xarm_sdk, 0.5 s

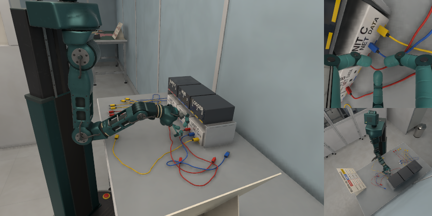R 391 267 58, 45 50 -74, -50 -54 -67, 26, tips 0 -22 136, 18 11 136, -18 11 137. Base. Camera 738 -586 596, -43 80 -42, 87 49 3
arm.set_servo_cartesian([390.7, 267.2, 57.6, -137.6, 0.4, -42.5])
arm.set_gripper_position(149)
arm.move_thumb(0.0, -21.5, 136.5)
arm.move_index(18.2, 10.5, 136.4)
arm.move_middle(-18.4, 10.6, 136.7)
base.move(0.0, 0.0, 0.0)

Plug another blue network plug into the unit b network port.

arm.set_servo_cartesian([390.6, 267.3, 57.4, -137.7, 0.4, -42.5])
arm.move_thumb(0.0, -21.3, 137.0)
arm.move_index(17.9, 10.5, 136.6)
arm.move_middle(-18.0, 10.5, 136.4)
base.move(-12.4, 0.1, -0.9)
